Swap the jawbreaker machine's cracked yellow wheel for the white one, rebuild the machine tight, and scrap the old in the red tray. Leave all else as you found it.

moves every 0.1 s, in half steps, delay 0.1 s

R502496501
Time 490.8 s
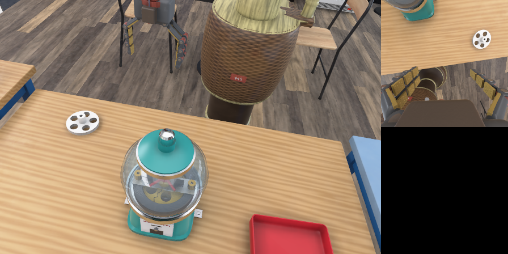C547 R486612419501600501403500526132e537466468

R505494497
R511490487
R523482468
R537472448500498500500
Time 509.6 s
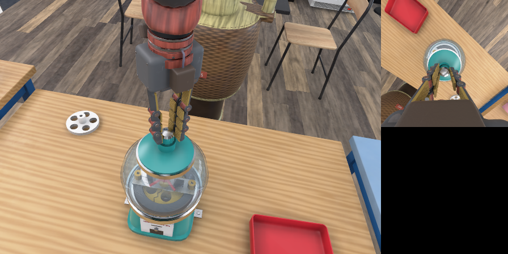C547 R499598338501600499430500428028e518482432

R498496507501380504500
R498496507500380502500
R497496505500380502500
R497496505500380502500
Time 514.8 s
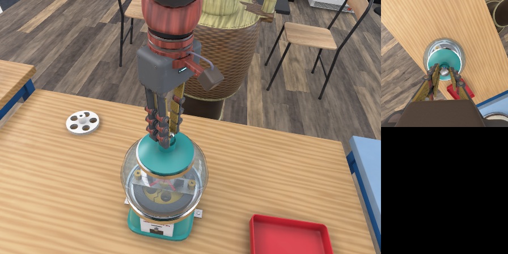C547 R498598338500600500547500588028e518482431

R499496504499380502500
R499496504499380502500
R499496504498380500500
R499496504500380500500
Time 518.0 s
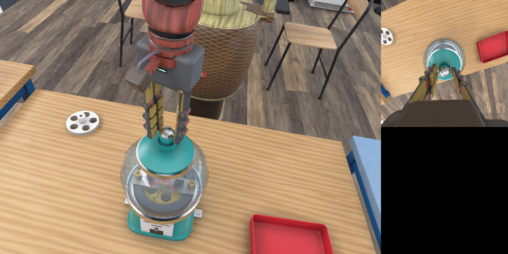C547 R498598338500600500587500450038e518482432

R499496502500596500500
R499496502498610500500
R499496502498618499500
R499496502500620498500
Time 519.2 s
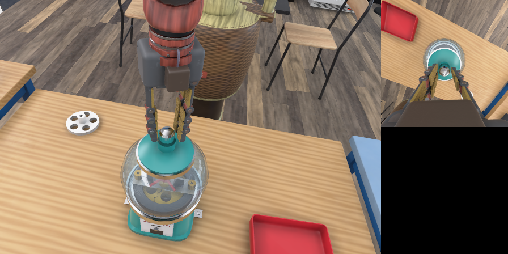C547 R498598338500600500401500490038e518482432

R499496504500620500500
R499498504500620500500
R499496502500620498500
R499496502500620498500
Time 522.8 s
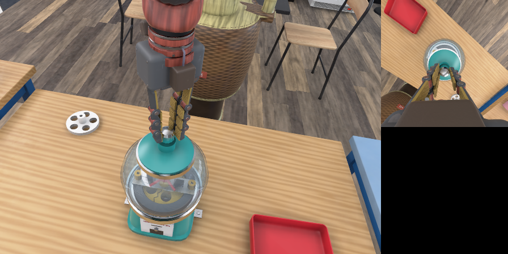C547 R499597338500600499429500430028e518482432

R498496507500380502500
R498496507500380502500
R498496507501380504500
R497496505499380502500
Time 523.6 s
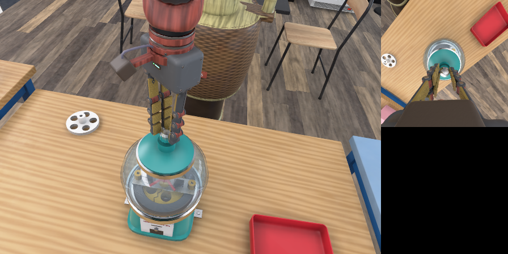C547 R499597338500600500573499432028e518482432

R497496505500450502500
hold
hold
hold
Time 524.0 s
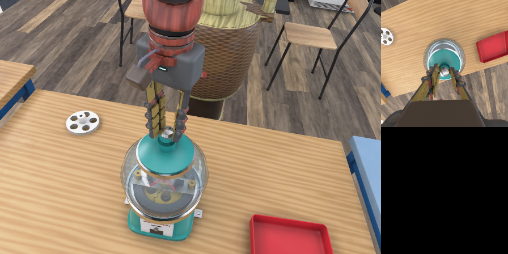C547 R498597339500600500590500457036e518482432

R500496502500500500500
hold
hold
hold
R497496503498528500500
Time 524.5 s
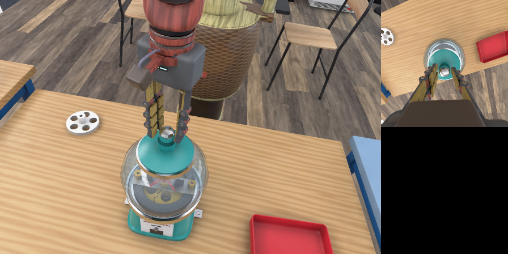C547 R499597339500600500590500457038e519482432

R497496503498560500500
R499496502500586498500
R499496502500600498500
R499498502500608498500
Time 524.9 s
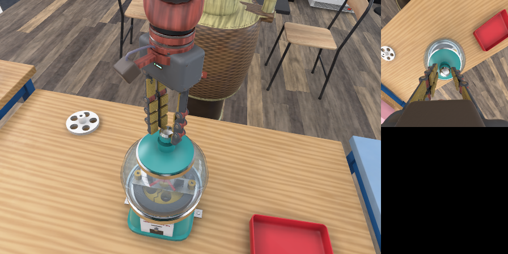C547 R499597339500600499568500427038e519482432

R499498502500610498500
R499496502500610500500
R499496502500608500500
R499496504500608498500
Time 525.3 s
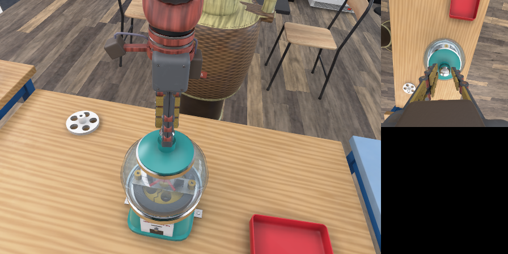C547 R498597338500600500486500401038e519482432

R499496504500610498500
R497496503500610498500
R499496502500606498482
R499498502500594498500
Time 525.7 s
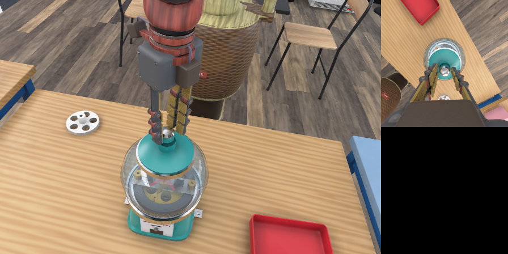C547 R498597339500600500420500440038e518482432

R499496502500576500500
R499496504500544500500
R499496504500510500500
R499498504500472500500
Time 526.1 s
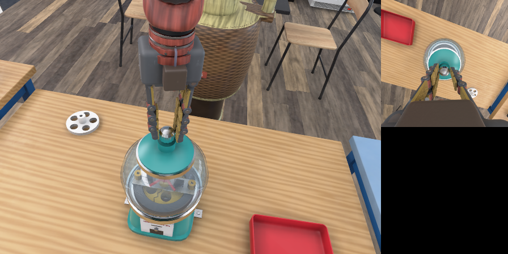C547 R498597338500600500402500481029e519482432

R499498502500438500500
R499496502500410500500
R499496504500394502500
R499496504500388502500
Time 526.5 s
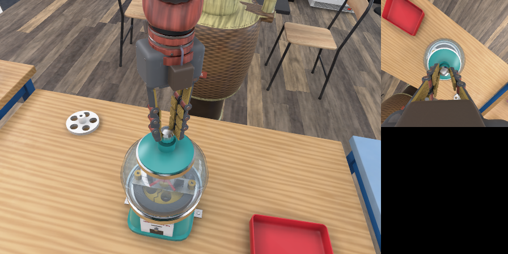C547 R498597338500600499422500437028e518482432

R499496504500386502500
R499496504500386502500
R499496504500386502500
R499496504500386502500
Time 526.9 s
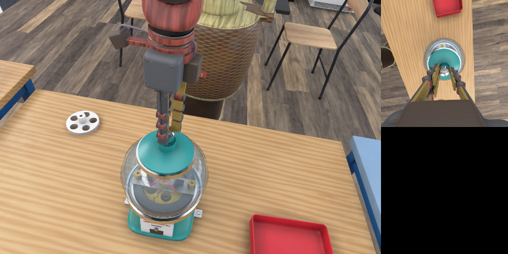C547 R498597338500600500494500400028e519482432

R499496504500386502500
R499496506500386502500
R499496506500390500500
R499494506500414500500
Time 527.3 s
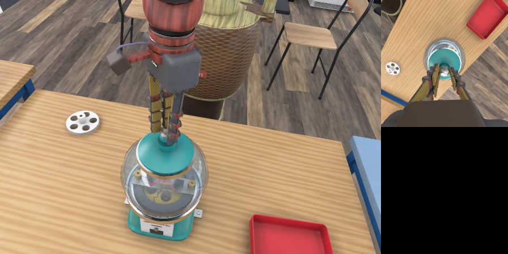C547 R498597338500600500569500428028e519482432

R499490506500444500500
R499490506500472500500
hold
hold
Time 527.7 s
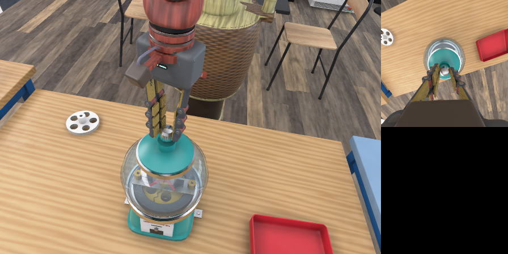C547 R499596338500600499590500457028e519481433

R499484504
R497472505
R496460507
R493456512500504500500
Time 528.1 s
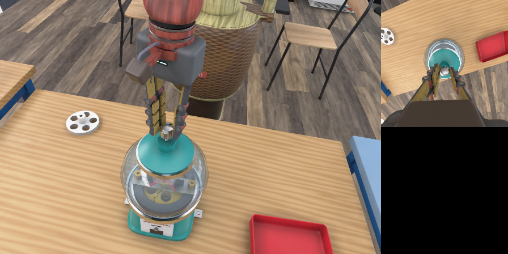C547 R498593339500600499590500457028e519480434

R485468524500512500500
R474486537500520500500
R464506554500528500500
R456522566502536500500
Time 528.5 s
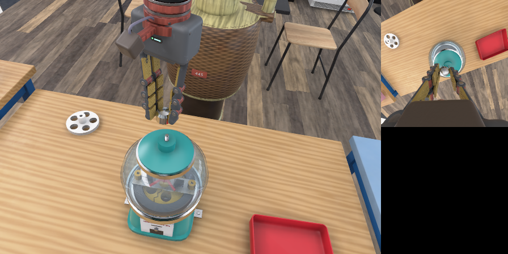C547 R495588344500600499585500448028e517476440

R450542574502544500500
R448562576500550500500
R450584576500554500500
R453596571500556500500
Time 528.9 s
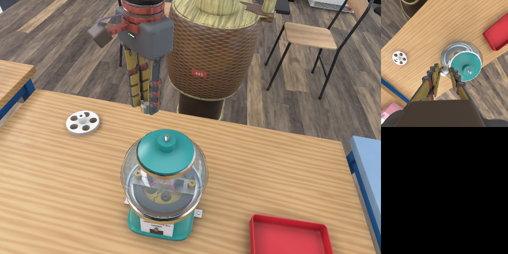C547 R484599359500600499564499423028e513475444

R459606559500558500500
R465612552500558502500
R470618546500558502500
R475618543500558500500
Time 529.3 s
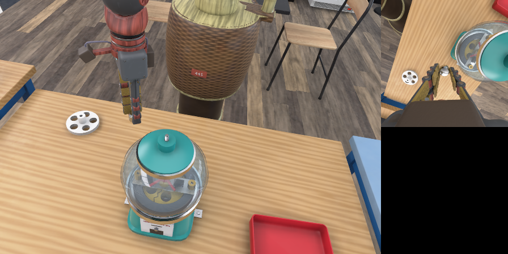C547 R476623371500600500526500404028e506483440

R476610539500554500500
R478604536498548500500
R482598527499536502490
R490594519500526502500
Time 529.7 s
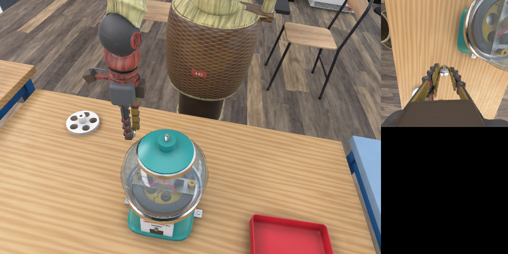C547 R471647379501600500489500401028e498495434

R494588510
R499582504498504500500
R500562502
R502542501
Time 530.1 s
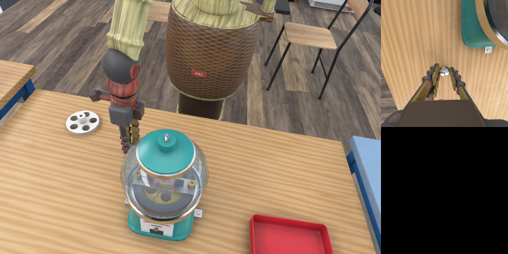C547 R470666380500600500480500402028e494507428

R502526501
R502518501500500500500
R500508500
hold
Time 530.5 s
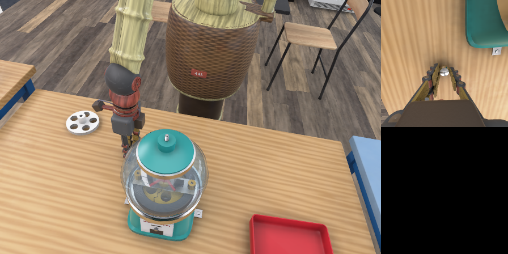C547 R470671380500600500480500402028e494511426

hold
R500500502
R500498502
hold
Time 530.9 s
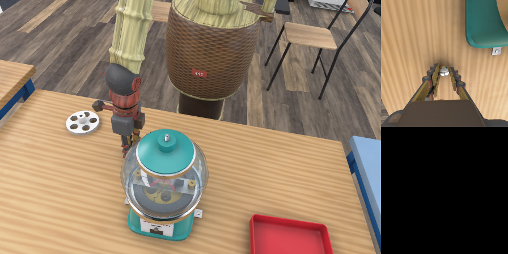C547 R470671380500600500480500402028e494510426

R500496502
hold
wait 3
R502496501
hold
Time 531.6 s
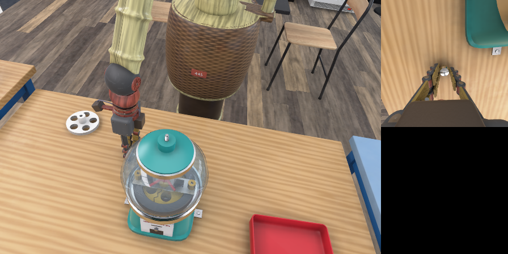C547 R470671380500600500480500402028e494510426

R502496500
hold
hold
R500496502500500500516
hold
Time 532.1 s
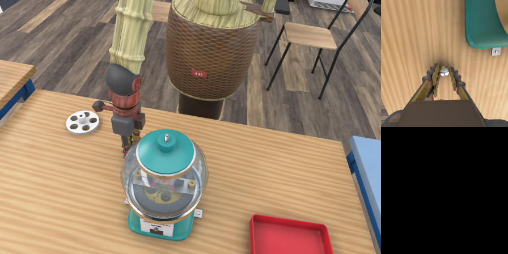C547 R470671380500600500480500402028e494510426

hold
hold
R500498502
hold
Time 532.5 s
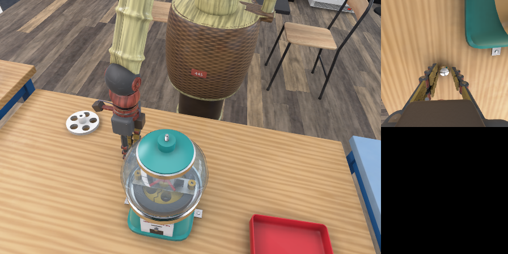C547 R470671380500600500480500402044e494510426

R500496502
R500484502
R500466502
R500436502
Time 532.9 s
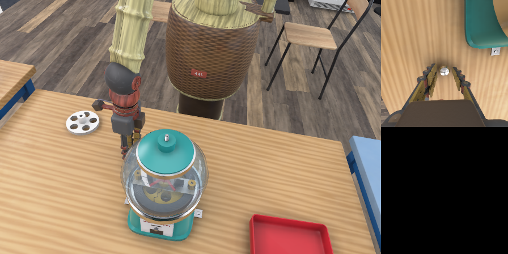C547 R470668380500600500480500402044e494508427

R500410502
R500384502
R502370501
R501360498500506500500
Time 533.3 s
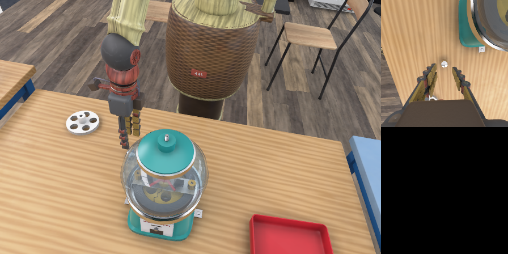C547 R470646380500600499480499402044e499492436

R505362497502514500540
R508362490502526500540
R514364482501536498540
R521368468501542498540
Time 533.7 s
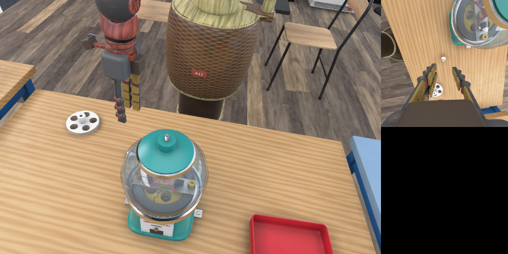C547 R472618378499600499464499407045e506477448

R532374453501544498540
R544388436502546500540
R555404421500546500540
R564430406500544498540
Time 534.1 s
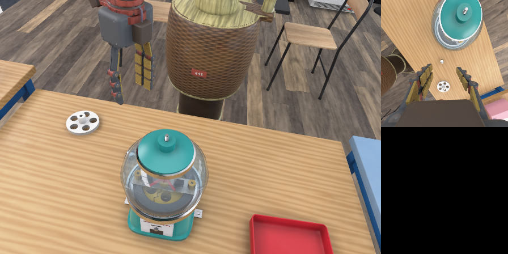C547 R480595365499600500436499423077e513471449

R570450399500544498540
R567476402500540498540
R561492411500534498538
R546514435500526498500
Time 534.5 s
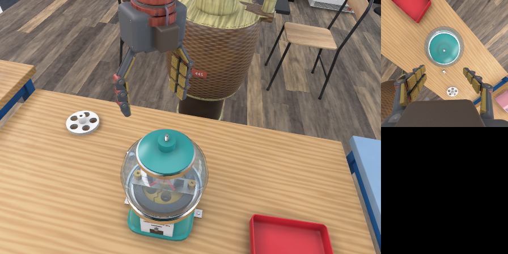C547 R494589345500600501417500445112e518477438

R531534458498518499500
R514566482
R503588495
R499594502498500500500
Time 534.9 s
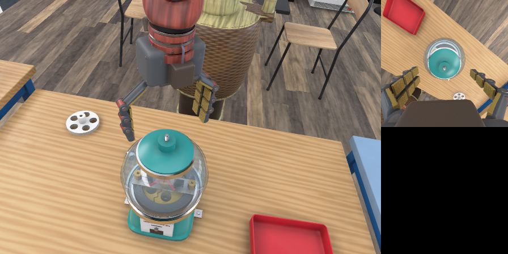C547 R498601338500600501412500452132e518484430

R499582502498500500490
R500556502
R499536504498500500486
R499512502
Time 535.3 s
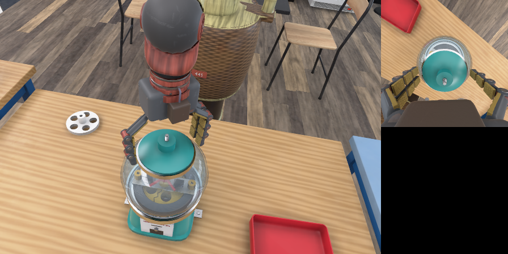C547 R498615338499600500412500452132e517490426

R499502504e494508483
Re497506486
hold
hold
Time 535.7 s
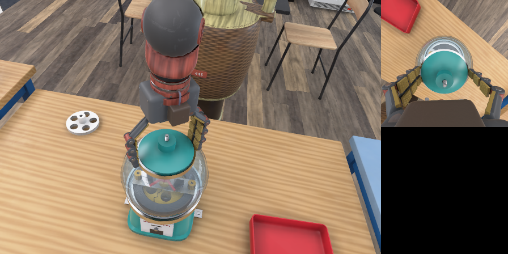C547 R498616338499600500412499452123e517489426

R499498502500500498494
hold
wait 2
R499488504
R499474504
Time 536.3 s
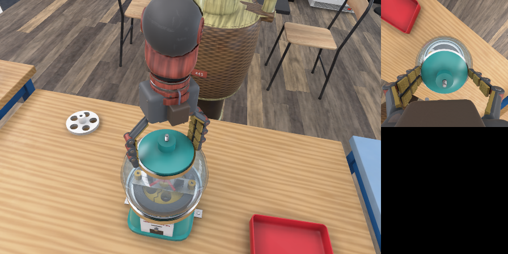C547 R498615338500600499412499452123e517489426

R499444502500500500500
R499420502
R497406503
R489412505500502500500
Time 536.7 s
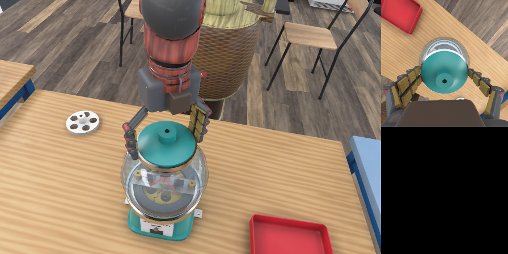C547 R498604338500600500412500452123e518483430

R471432507500504500500
R449458510502506500500
R423480512502508500500
R407496514500510500500
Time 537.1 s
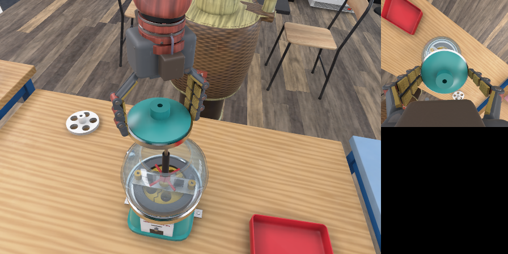C547 R491592340500600500411500455123e514481433

R409510516498510500500
R419522515498510500500
R425544514500510502500
R423568512500512502500
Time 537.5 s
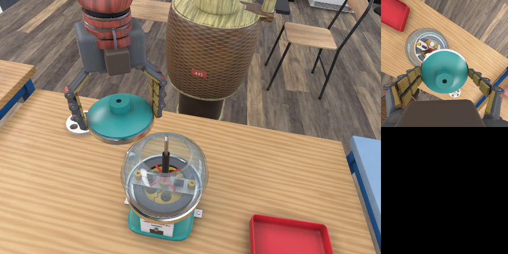C547 R473596342501600500408500462123e505485432

R419586513500514502500
R413594515498514500500
R415598516498514500500
R419602515498516500500
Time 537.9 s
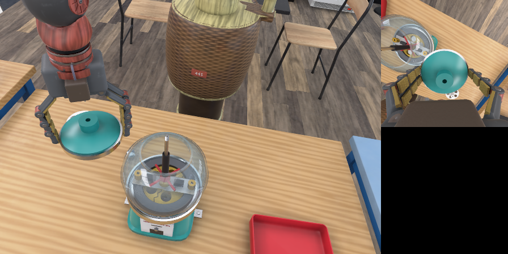C547 R458613344501600501405501470123e497493428

R425604514499516502500
R431608512499514502500
R433610512499514502500
R433610512499516502500
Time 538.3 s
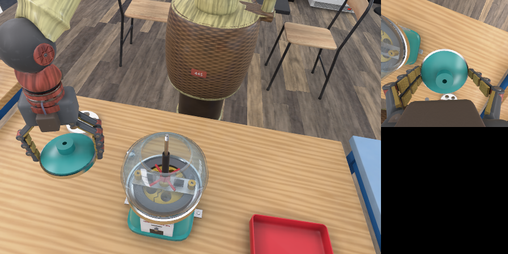C547 R439639347501600500402501482123e483514422

R435606512499514502500
R439600511499514502500
R457590508499510502500
R472578505499506502500
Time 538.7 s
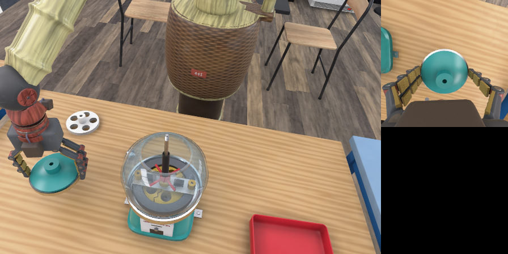C547 R425662349501600501400501492123e474533419

R490558502
R500540502
R504524499498500500500
R504516501
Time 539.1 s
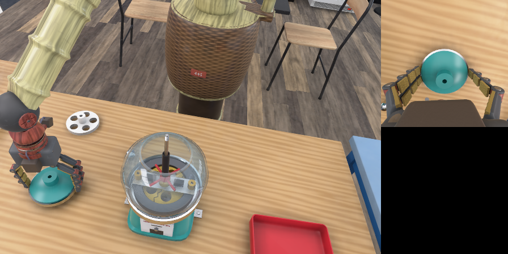C547 R423674349500600500400500494123e472542418

R502506501
hold
hold
R502494501500500500500
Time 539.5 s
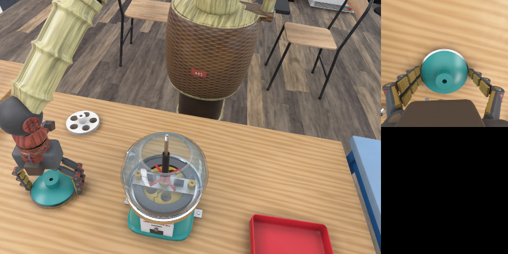C547 R423676349500600500400500494123e472543418

hold
hold
hold
R502496501500500500510
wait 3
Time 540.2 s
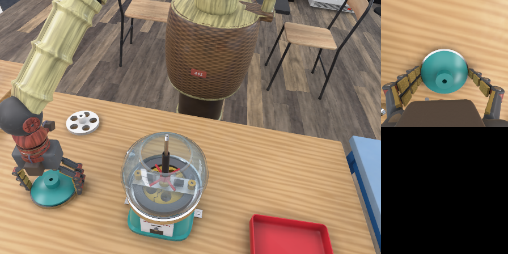C547 R423676349500600500400500494123e472543418

hold
hold
hold
hold
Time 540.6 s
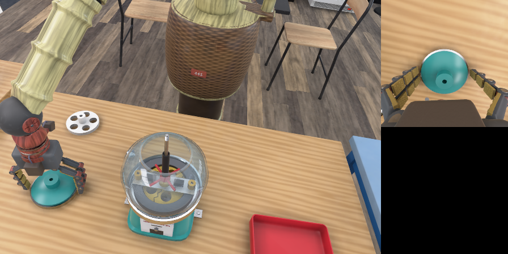C547 R423676349500600500400500494132e472543418

R502492501
R503482503
R503462503
R503432503
R510402500500500498494
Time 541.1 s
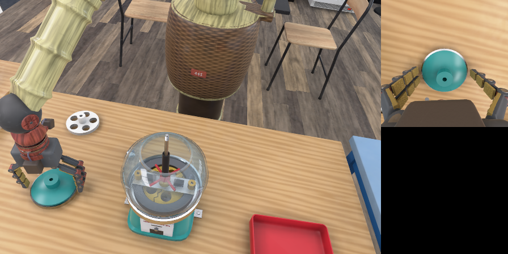C547 R423673349500600500400500494132e472540418

R528384497500504498500
R548378495500506500500
R566378492502508500500
R576380490502508500500
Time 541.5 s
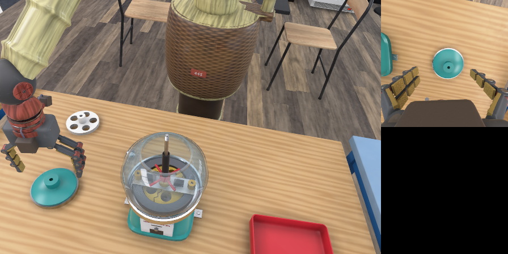C547 R428651348500600499400500496132e477522421

R578384490501510498500
R578386491501510498500
R582386491501510498500
R586388490502510500500
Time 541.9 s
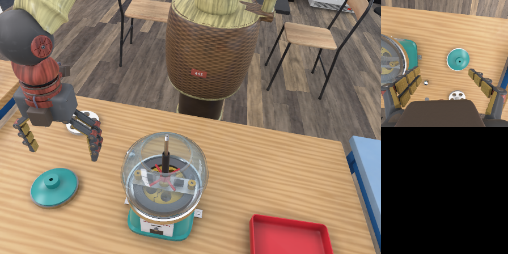C547 R443627346500600499400500503126e489503425

R592394488502510500500
R600400486501510498500
R605406485501508498500
R612420485501508498500
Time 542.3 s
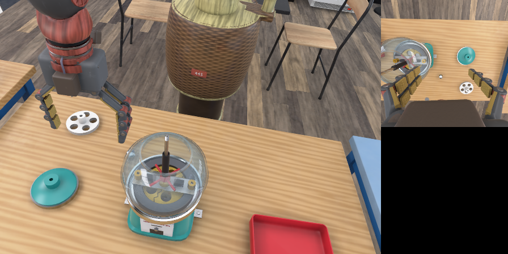C547 R465603343499600499401499511126e504486431

R620444486501510498500
R619470484501510498500
R605492485501508498500
R580516491500506498500
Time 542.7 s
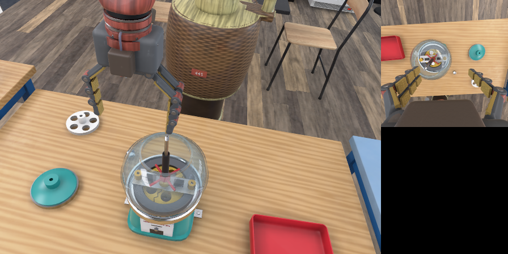C547 R489594340499600500402499518126e516481433

R549546497
R521568501
R504578501
R500570502500500498478
